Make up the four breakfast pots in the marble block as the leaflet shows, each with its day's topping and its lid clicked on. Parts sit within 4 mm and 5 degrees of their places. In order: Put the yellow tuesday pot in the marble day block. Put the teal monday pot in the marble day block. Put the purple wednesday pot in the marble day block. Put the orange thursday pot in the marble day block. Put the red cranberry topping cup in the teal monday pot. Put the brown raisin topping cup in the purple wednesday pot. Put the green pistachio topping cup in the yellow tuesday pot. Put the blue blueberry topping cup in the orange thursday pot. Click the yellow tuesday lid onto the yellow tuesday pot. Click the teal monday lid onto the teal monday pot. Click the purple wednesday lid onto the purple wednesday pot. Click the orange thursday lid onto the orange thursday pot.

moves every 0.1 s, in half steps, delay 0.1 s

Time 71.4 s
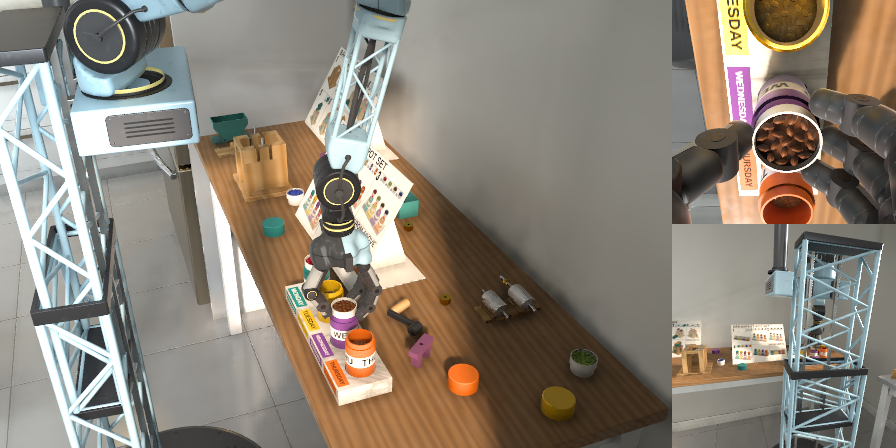C530 R493714530501600502596498528046t500466675i530526677m500536679r470526677e513531533

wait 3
Rt500504499m500494499
R500500500500502500500t500499500m500499500
Ri500501500m500501500r500501500
Rt500499500
Rt500499500i500502500m500501500r500502500
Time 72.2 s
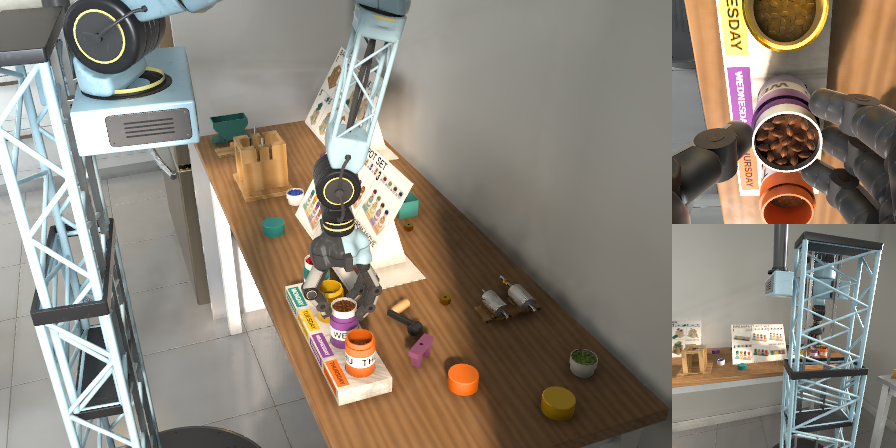C530 R493714530501600502596498527049t500465675i530527677m500538679r470526677e513531533

Rt500499500i500502500m500501500r500502500
Rt500495500i500506500m500505500r500506500
Rt500491500i500512500m500507499r500513500
Rt500491500i500513501r500513501
Rt500494501m500503500
Rt500499500i500503501m500499500r500503501
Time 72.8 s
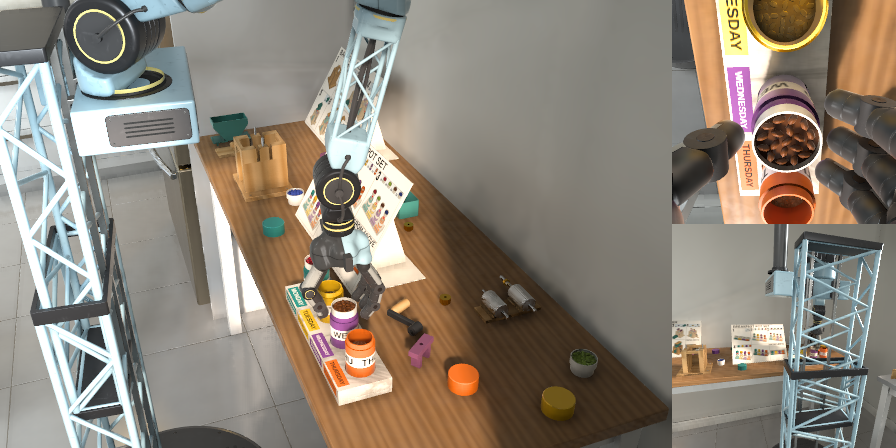C530 R493714530501600502596498527064t500457676i530539678m500544678r470539678e513531533

R502484500t500498500i500503500m500500501r500503500
R506464500m500499500
R526454497
R548456492r500501500
R576464487
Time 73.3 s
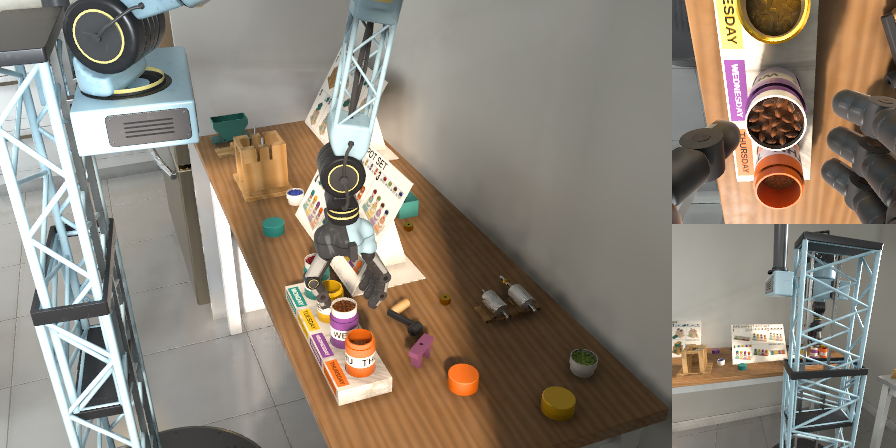C530 R497707530502600501596498527066t500455676i530543678m500544678r470543678e509524532

R596474485500498500500
R604486485
R610496486500498500500
R610508484500498500500
R608518484500498500500
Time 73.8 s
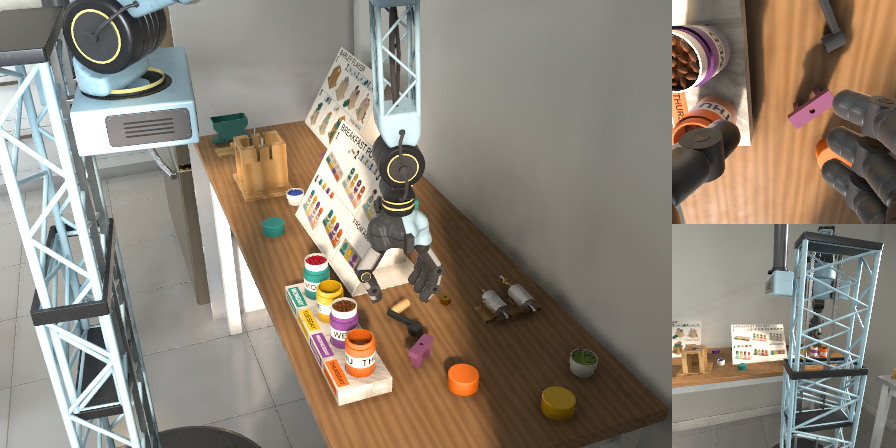C530 R526703525501600501596499529066t500454676i530544678m500544678r470543678e505520525

R606526484
R604532485
R604534485500498498500
R604536487
R604534487500498498500
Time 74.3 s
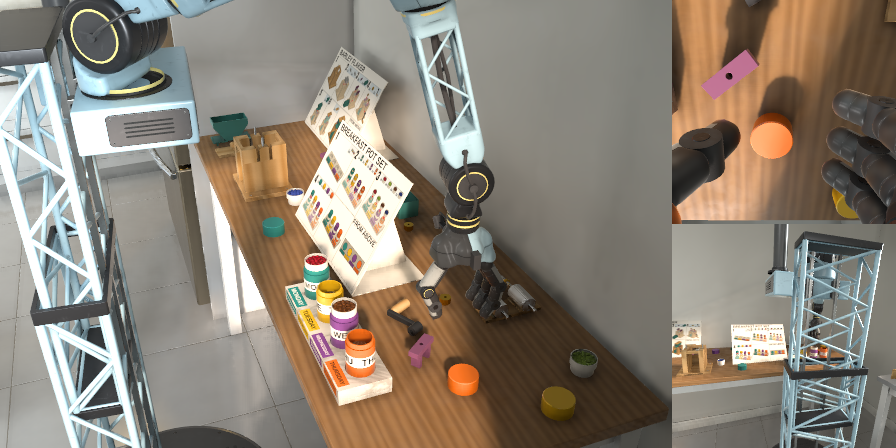C530 R552711522500600501595500530066t500454676i530544678m500544678r470543678e509532519

R604534487
R604532485498498498500
R604530485e520578491
R606528486500498498500e518584491
R605526482500498498500e516586501
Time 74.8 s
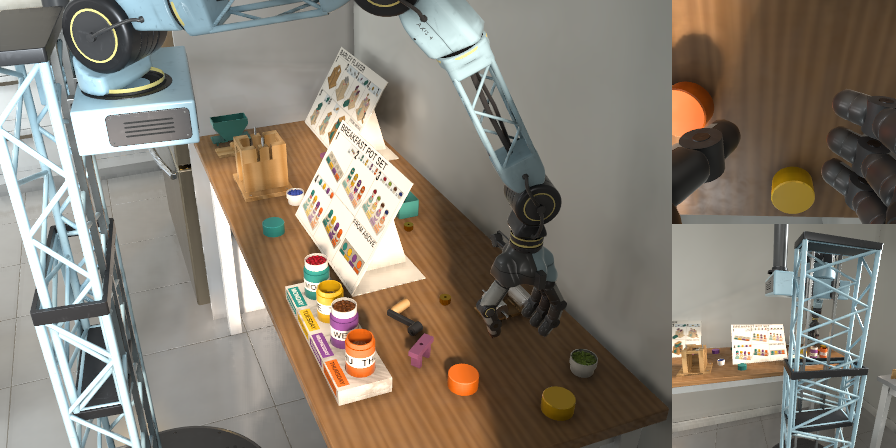C530 R580719518499600501595500531066t500454676i530544678m500544678r470543678e515552516

R602524485e514588508
R598522487e514596510
R584522489498498498500e510594514
R568524492
R546524494
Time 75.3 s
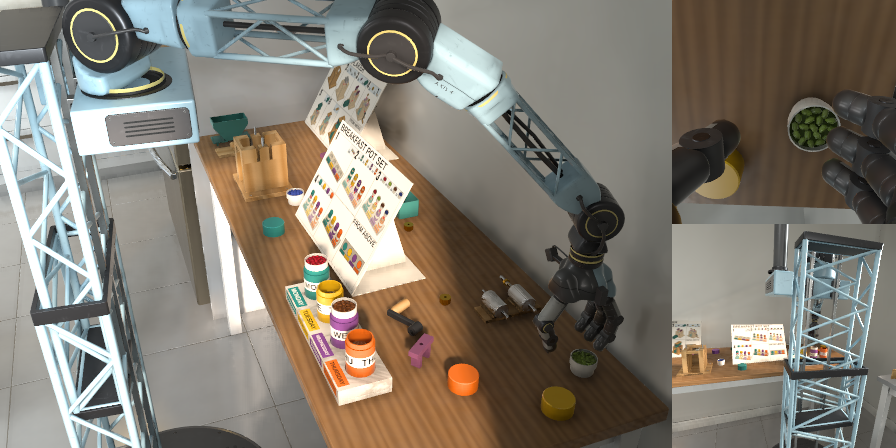C530 R605726514499600501594501533066t500454676i530544678m500544678r470543678e519578518

R528524497
R514516500
hold
hold
hold
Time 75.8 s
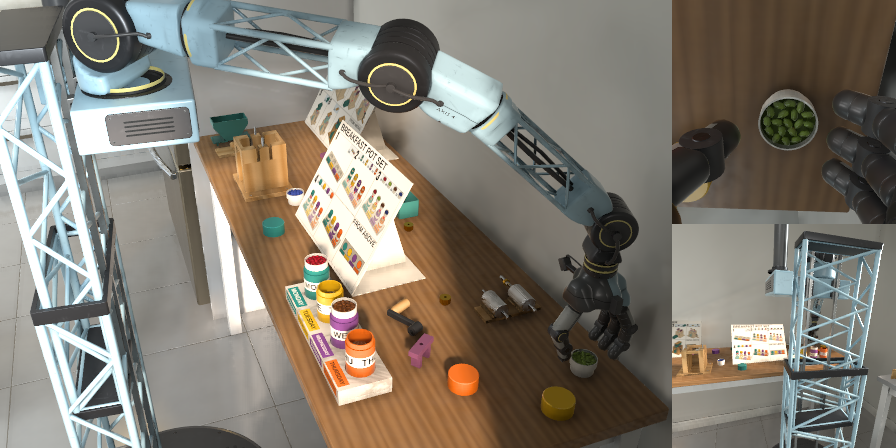C530 R611730513500600500594500533066t500454676i530544678m500544678r470543678e519590520

hold
R500502500
R500508500
R502512500
R502512500
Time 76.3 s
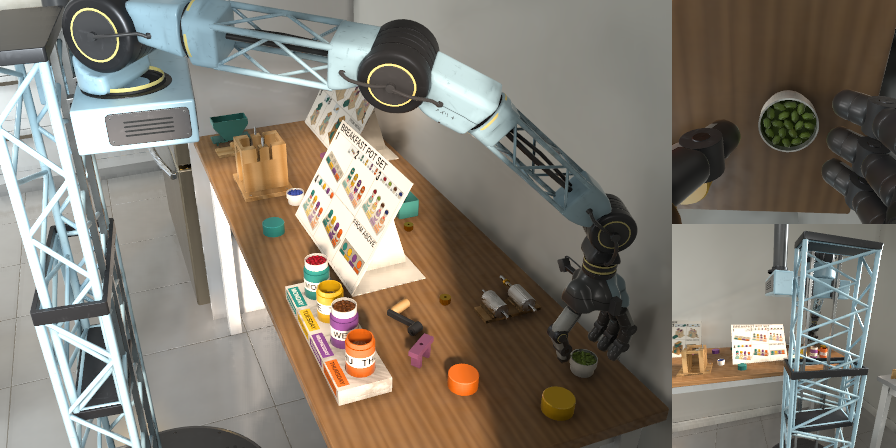C530 R611731513500600500594500533066t500454676i530544678m500544678r470543678e519591520

R500512502
R500510502500500498500
R500510500
R500510500
R500512500t500502500i500498500m500498500r500498500
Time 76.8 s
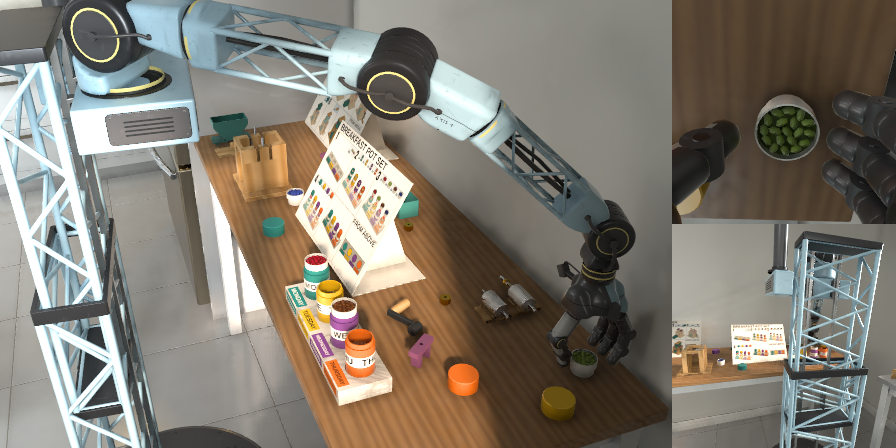C530 R611734513501600500594499533066t500454676i530544678m500544678r470543678e519594521

R500512500t500505500i500495500m500494500r500495500
R498512500t500509500i500491500m500491500r500491500
R500510500t500511500i500489500m500489500r500489500
R500506500t500512500i500488500m500488500r500488500
Rt500504500i500498500m500499500r500499500
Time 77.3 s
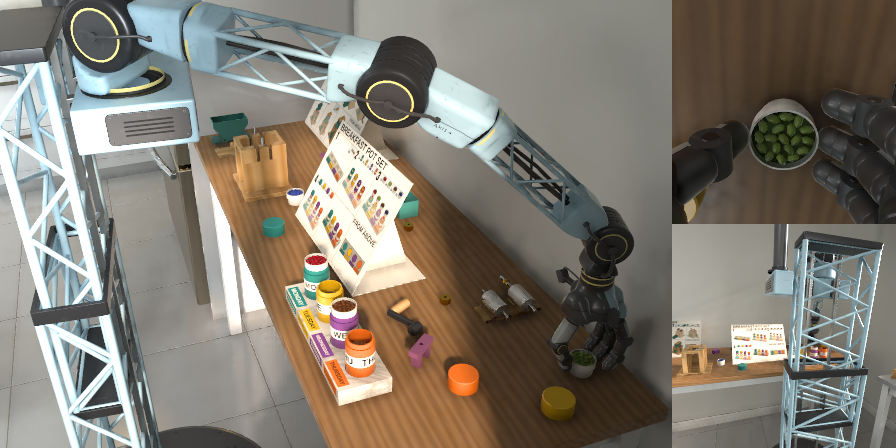C530 R611737513501600500594499533048t500463676i530534678m500534678r470533678e519598521

Rt500502499m500498499r500502500
Rt500505498i500502499m500496498r500501499
Rt500508498i500498499m500493498r500498499
hold
R500490502t500508499i500497500m500491499r500497500
R498472502t500508498i500497500r500497500
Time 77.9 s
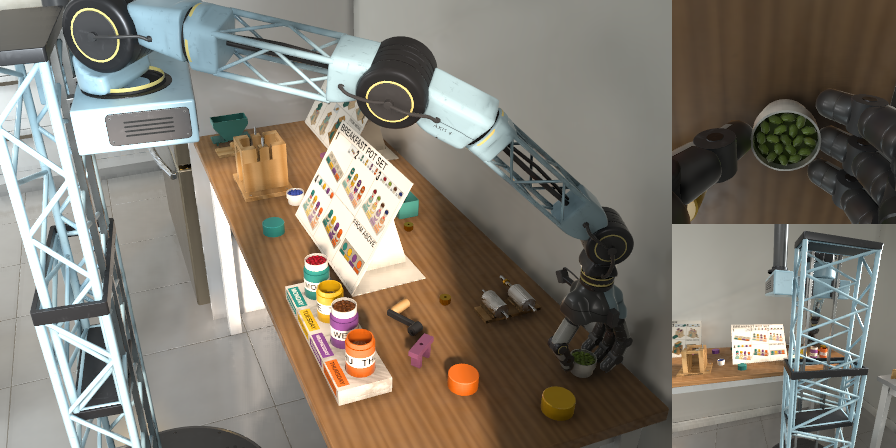C530 R611737513501600500594499533046t500465675i530531677m500535678r470531677e519598522

R490454502m500489498r500497500
R470448507i500498500m500488498r500497500
R450452514t500508499i500498500
R431460520
R417466527
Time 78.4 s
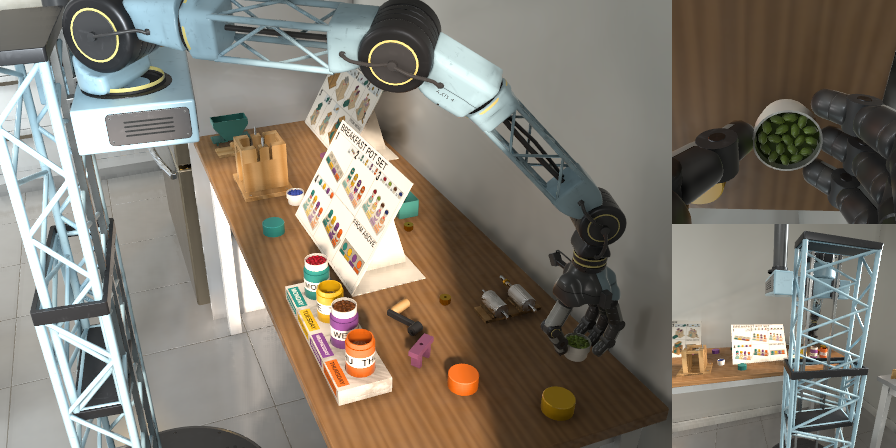C530 R605727515501600500594499533046t500467675i530528677m500536679r470527677e519579519

R405470529t500509498i500499500m500486497r500499500
R399472531
R395474532
R395476534
R395478532
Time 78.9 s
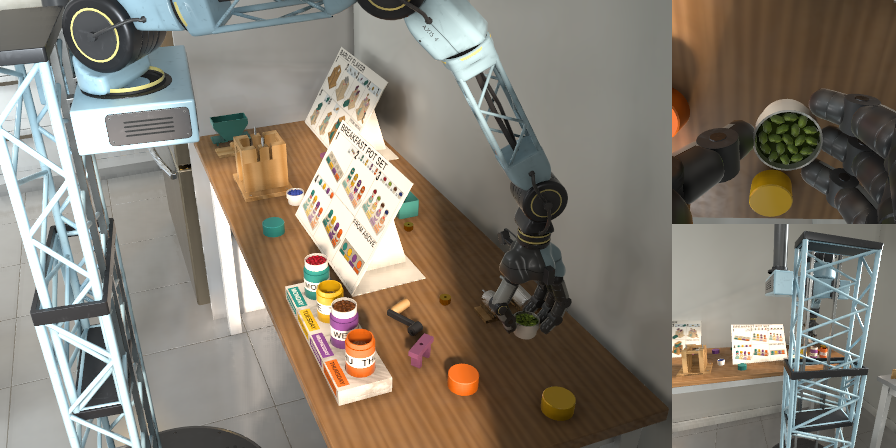C530 R580719523502600500594498533046t500467676i530526677m500536679r470526677e517552521

R397478533500498502500
R397480531
R395480534
R395478534
R397476531
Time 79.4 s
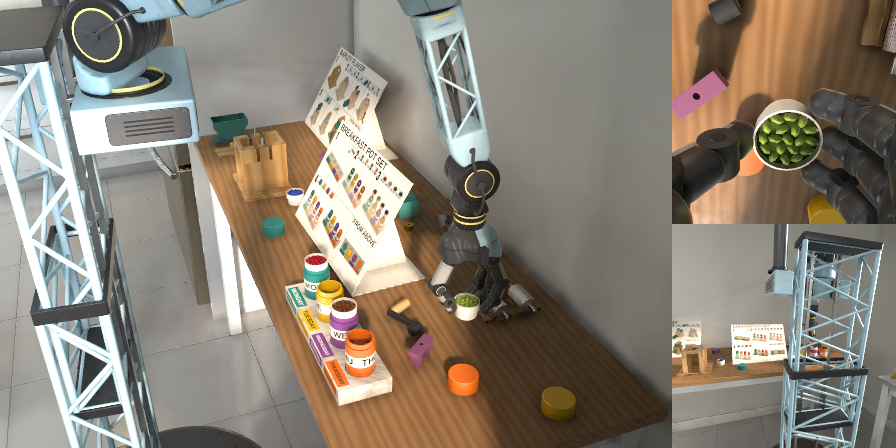C530 R552713531502600500594498534046t500467676i530526677m500536679r470526677e513534529

R397476531
R397476531502500502500
R397474531
R397472531
R397472531
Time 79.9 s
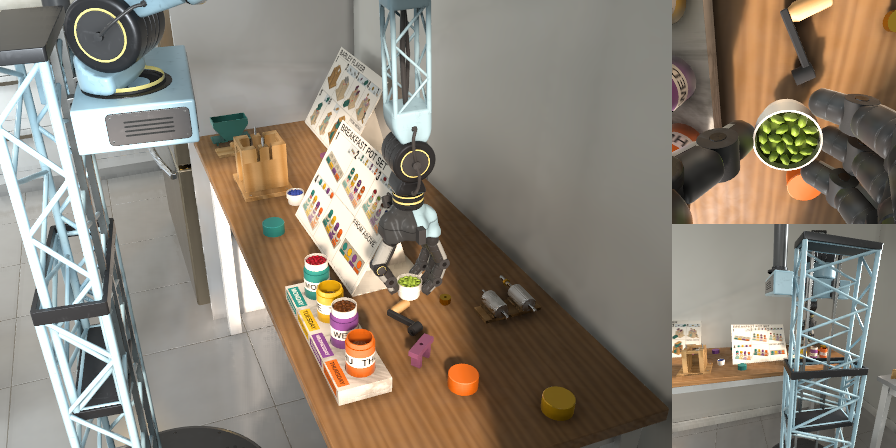C530 R524706540502600501594498534046t500467676i530526677m500536679r470526677e509522540

R399472531
R403472529500498502500
R409476527
R421484525
R435494520
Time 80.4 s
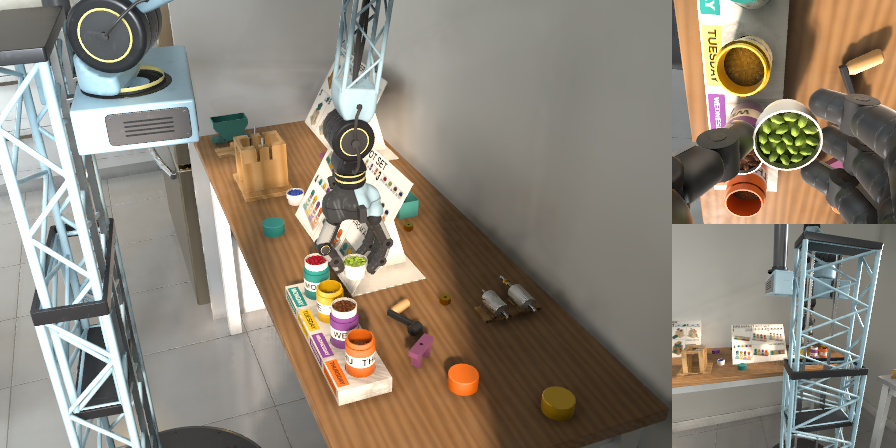C530 R497698548502600501594498534046t500467676i530526677m500536679r470526677e506514553

R456504513e503512532
R474510507
R488508504
hold
R500500500
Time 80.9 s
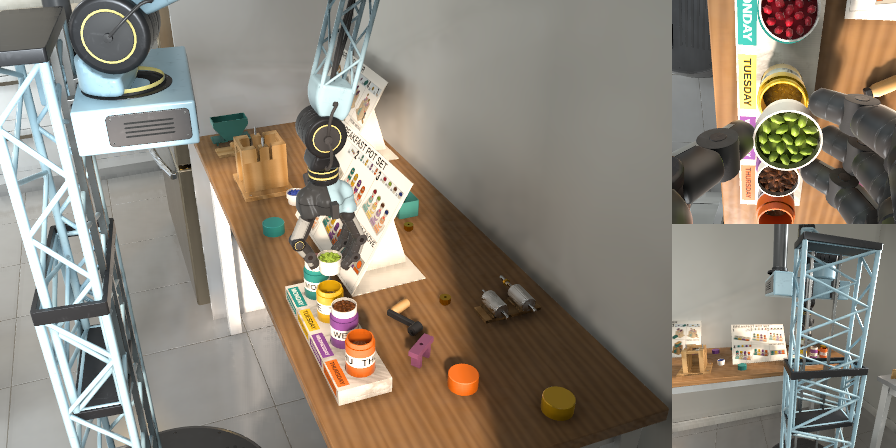C530 R486699551501600501594499534046t500467676i530526677m500536679r470526677e507516560

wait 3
R500502500
hold
hold
R498502500
R496512498500500498500
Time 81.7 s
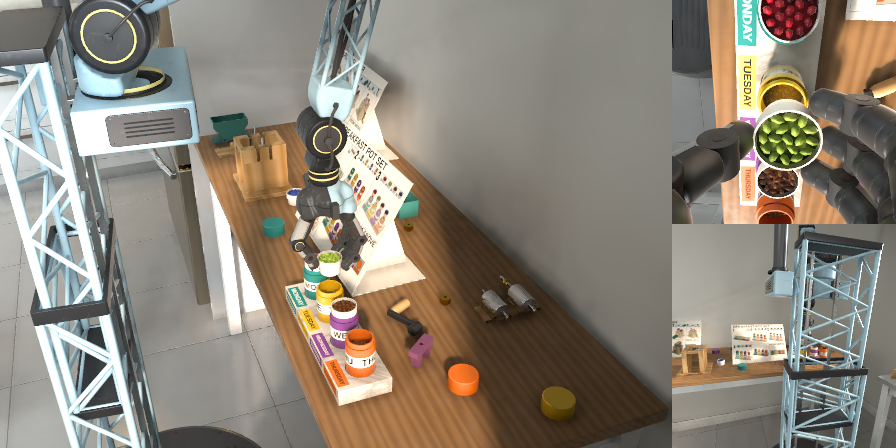C530 R486699551501600501594499534046t500467676i530526677m500536679r470526677e507517560

R496526498502500498500
R496536498502500498500
R498538498
R500532500
R500526500
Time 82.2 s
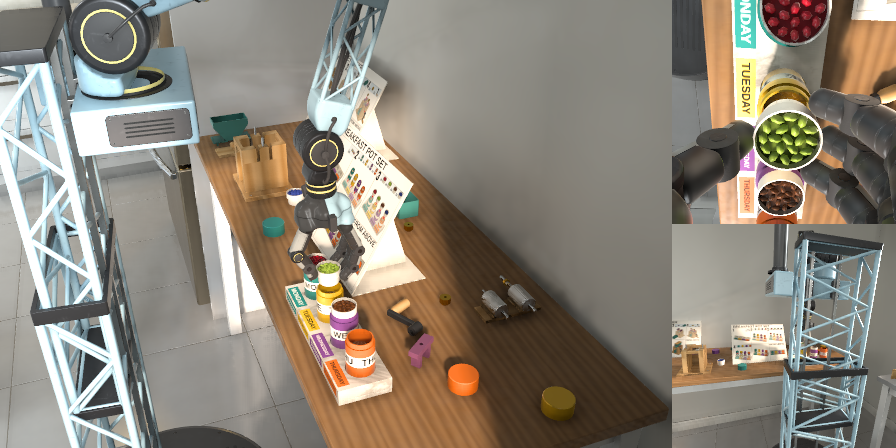C530 R486706551502600502594497534046t500467676i530526677m500536679r470526677e511525560

R500520500
R500518500
R500518500
R500520500
R500512500
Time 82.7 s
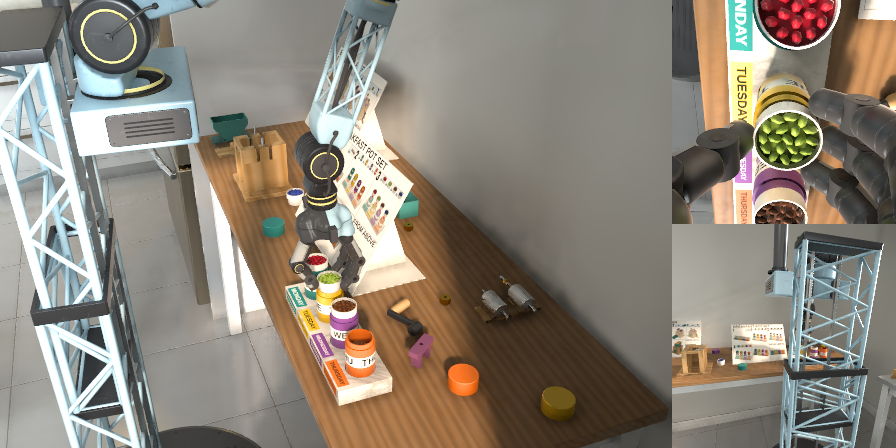C530 R486712551502600502594497534046t500467676i530526677m500536679r470526677e514532561

hold
hold
hold
Rt500506499m500489498
R500500498500502500500t500502500m500496500
Rt500499500m500501500
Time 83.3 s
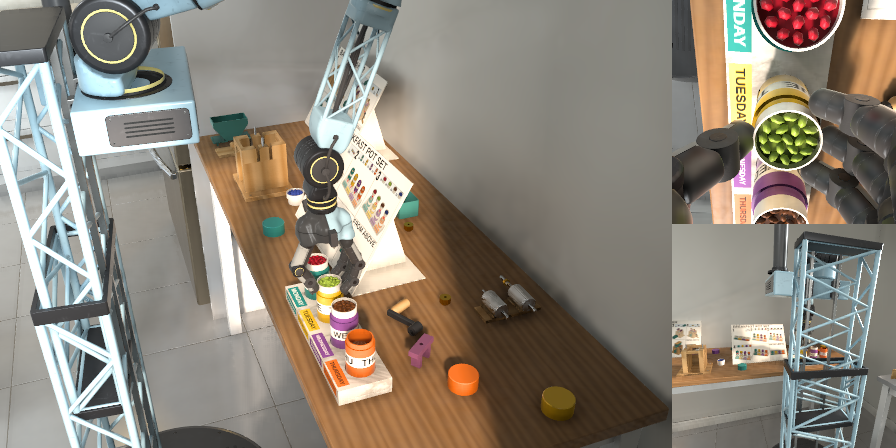C530 R486714551503600502594497534046t500467676i530526677m500536679r470526677e515534561

R500500500i500501500r500501500
Rt500499500i500502500m500501500r500502500
Rt500499500
Rt500497500i500504500m500503500r500504500
Rt500493499i500509500m500506499r500509500
Rt500490500i500513501m500508499r500513501
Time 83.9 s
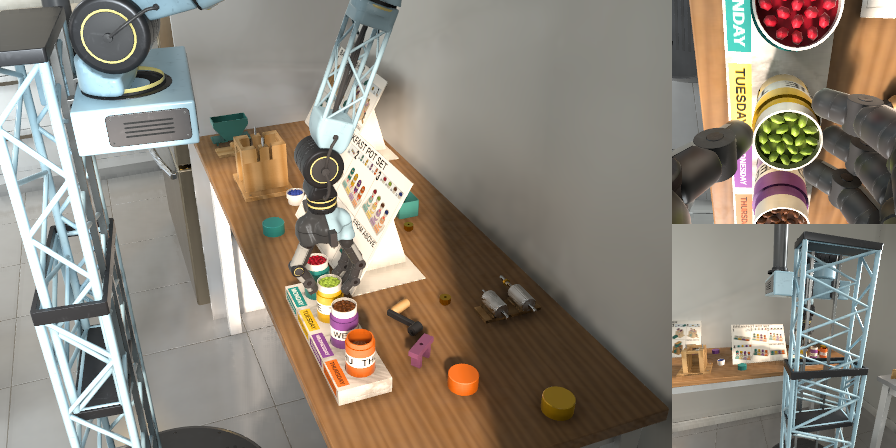C530 R486714551503600502594497533052t500464676i530529677m500539679r470529677e515534561

Rt500492500i500511501m500505499r500512501
Rm500501499
R500498500t500499500i500502500m500498500r500503500
R500484502t500498500i500503500m500499500r500502500
R498466508i500502500m500499500r500502500
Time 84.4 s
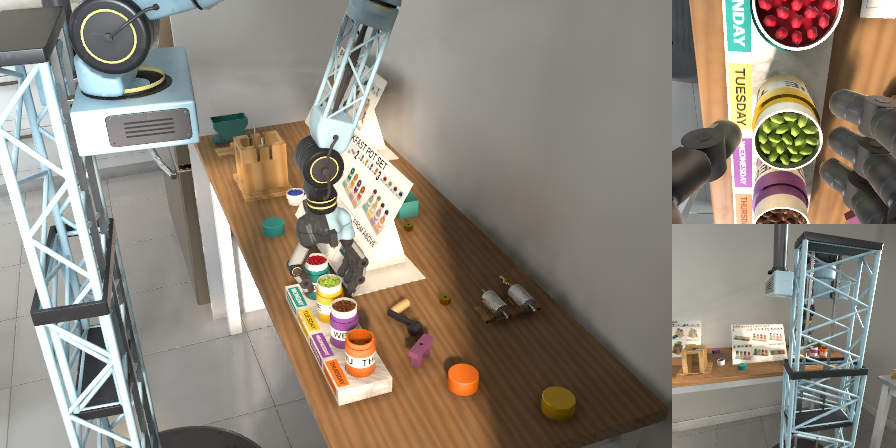C530 R486714551502600502594497533065t500456676i530541678m500544678r470542678e515534561

R495452526500490500500
R490450548500478500500
R488454564498468500500
R486458572498464502500
R487460576500462502500
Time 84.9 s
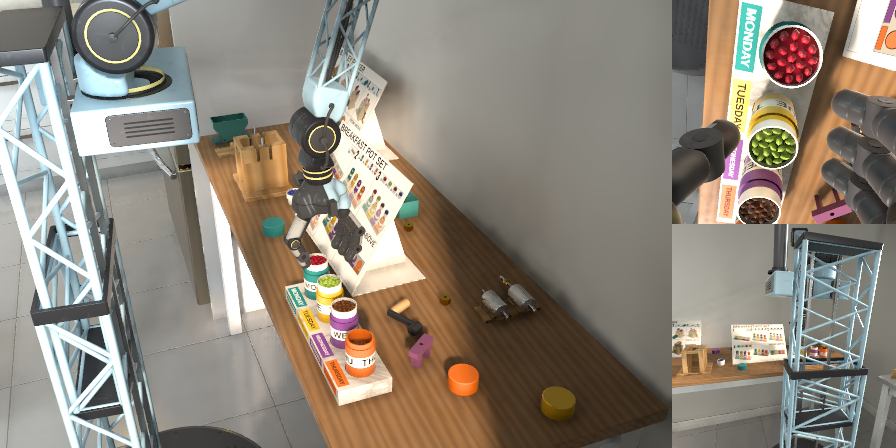C530 R484701562502600502587497550066t500454676i530543678m500544678r470543678e508521572

R487464576500462500500
R485468579500464500500
R485470583500464500500
R485472583500462500500
R485472581500462500500
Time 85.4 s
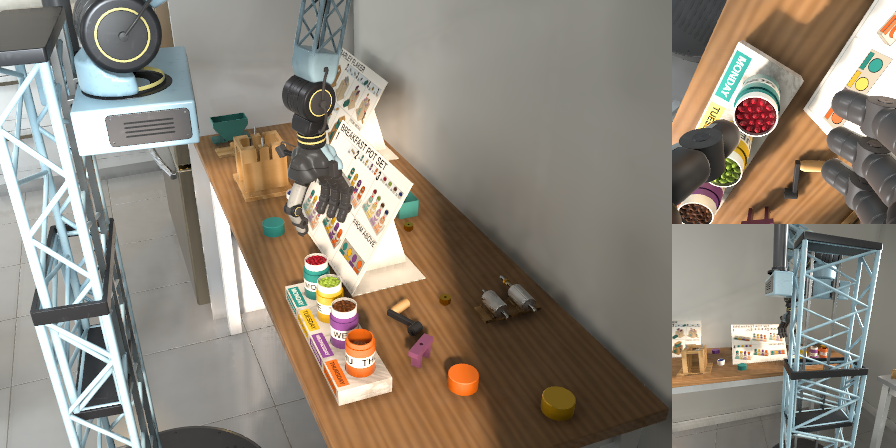C530 R480692583502600502564497576066t500454676i530543678m500544678r470543678e495510594

R485474581500462502500
R483478583500462502500
R485478583500462500500
R483480583500464500500
R483480585500464500500
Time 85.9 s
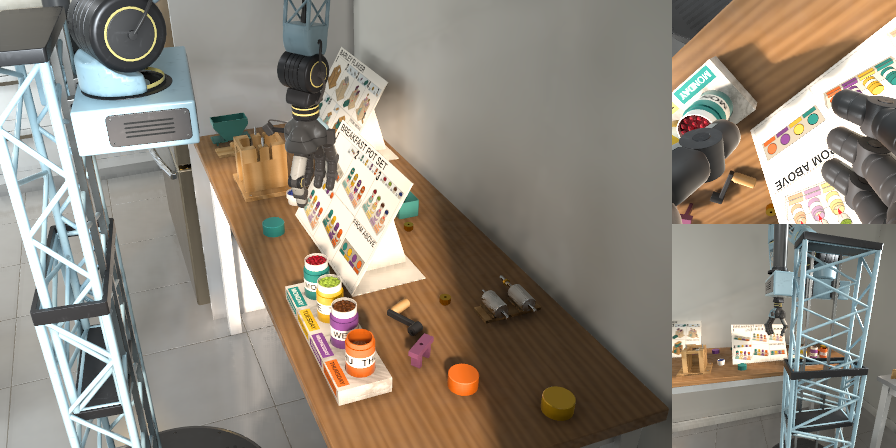C530 R476686605500600502533498594066t500454676i530543678m500544678r470543678e479502610

R483482583500462500500
R483482583500462500500
R483484585500464500500
R483484583500462500500
R485484583500462500500
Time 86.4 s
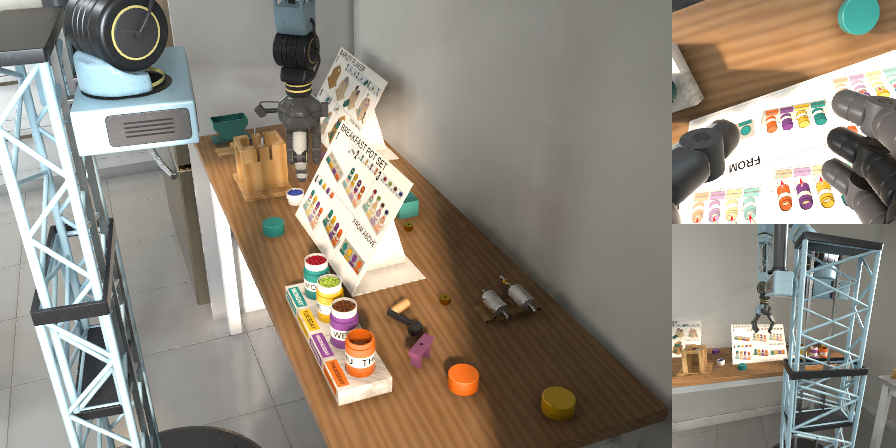C530 R471681628500600501499499600066t500454676i530543678m500544678r470543678e466497619

R485484585500462500500
R485484583500464500500
R485484583500464500500
R485484585500462500500
R485484585500462500500
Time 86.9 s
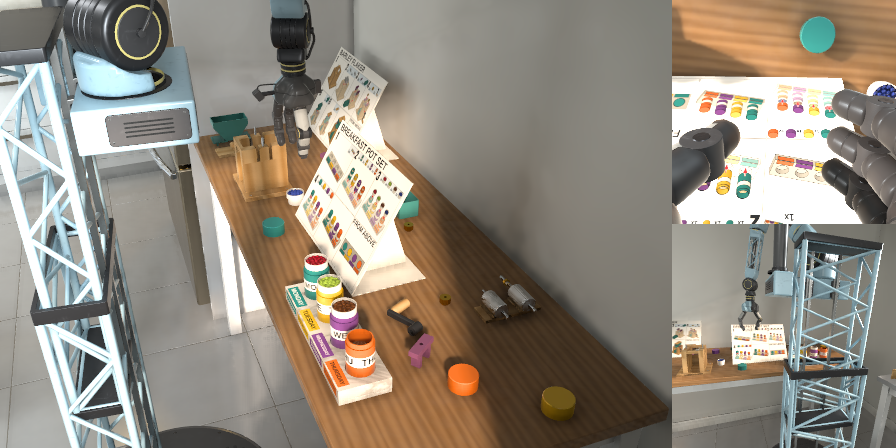C530 R466676653500600500461500592066t500454676i530543678m500544678r470543678e459495623

R487484584500464500500
R487488584502464500500
R487492584502462500500
R489504582500462500500
R489516582500464500500
